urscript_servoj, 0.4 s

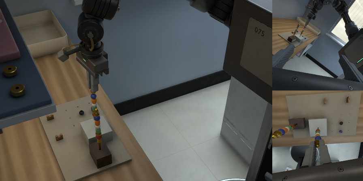R joints 124 36 -124 102 -72 21 -31, 536 -314 235, 4 -2 -100, 5 -100 2, 10. L joints 11 53 26 136 -63 41 -79, 351 246 335, 12 -99 -12, -93 -15 34, 110. Torso joints 737. Camera 915 523 972, -41 -65 -64, -84 54 0
servoj([2.1647, 0.6339, -2.1663, 1.7889, -1.2525, 0.3653, -0.5395]) # right
rq_move(231) # right
servoj([0.1885, 0.9219, 0.4572, 2.3783, -1.0918, 0.7071, -1.3798]) # left
rq_move(0) # left
set_torso([0.737])

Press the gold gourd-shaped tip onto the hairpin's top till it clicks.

servoj([2.1362, 0.6383, -2.1710, 1.7899, -1.2366, 0.3406, -0.5380]) # right
rq_move(254) # right
servoj([0.1970, 0.9223, 0.4471, 2.3764, -1.0916, 0.7024, -1.3784]) # left
